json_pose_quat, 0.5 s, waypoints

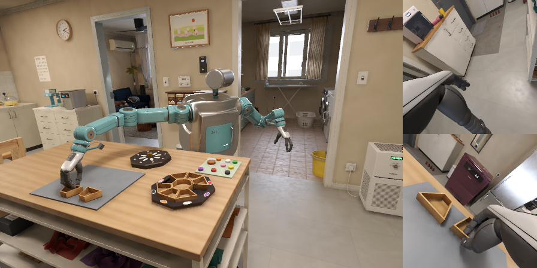R 324 -836 889, 0 -1 -100, 64 -77 0, 7, tips 15 35 124, 21 58 125, 4 57 125. L 332 387 815, -19 0 -98, -98 0 19, 96, tips 15 12 123, 21 -106 124, 4 -106 125. Base. Camera 1329 -746 1337, -85 45 -28, 47 88 -4
{"right": {"position": [0.324, -0.836, 0.889], "rotation": [0.004, 0.940, 0.342, -0.004], "gripper": 0.007, "thumb": [0.015, 0.035, 0.124], "index": [0.021, 0.058, 0.125], "middle": [0.004, 0.057, 0.125]}, "left": {"position": [0.332, 0.387, 0.815], "rotation": [0.068, 0.704, -0.704, -0.067], "gripper": 0.096, "thumb": [0.015, 0.012, 0.123], "index": [0.021, -0.106, 0.124], "middle": [0.004, -0.106, 0.125]}, "base": [0.000, 0.000, 0.000]}

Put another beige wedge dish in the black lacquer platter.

{"right": {"position": [0.324, -0.836, 0.886], "rotation": [0.000, 0.938, 0.346, 0.001], "gripper": 0.000, "thumb": [0.015, 0.041, 0.124], "index": [0.021, 0.052, 0.125], "middle": [0.004, 0.051, 0.125]}, "left": {"rotation": [0.068, 0.704, -0.704, -0.065]}}
